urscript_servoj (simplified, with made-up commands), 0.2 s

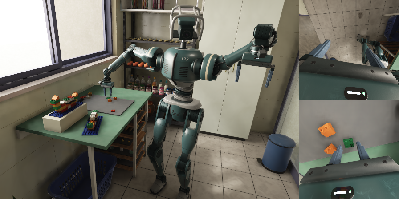R joints 76 118 -118 87 -79 51 -51, 97 -665 47, 0 0 -100, 25 -97 0, 44. L joints 10 128 -2 94 128 -97 2, 332 479 451, 0 0 -100, 0 -100 0, 110. Torso joints 466. Base. Camera 1275 559 679, -78 -51 -37, -56 83 4
right: servoj([1.3268, 2.0583, -2.0592, 1.5178, -1.3779, 0.8858, -0.8946])
right: rq_move(152)
left: servoj([0.1804, 2.2309, -0.0264, 1.6379, 2.2349, -1.6892, 0.0365])
left: rq_move(0)
set_torso([0.466])
set_base([0.000, 0.000, 0.0000])

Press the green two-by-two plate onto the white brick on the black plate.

right: servoj([1.3381, 2.0269, -2.1188, 1.4974, -1.3632, 0.8354, -0.8949])
left: servoj([0.1782, 2.2341, -0.0226, 1.6322, 2.2380, -1.6935, 0.0341])
set_torso([0.464])
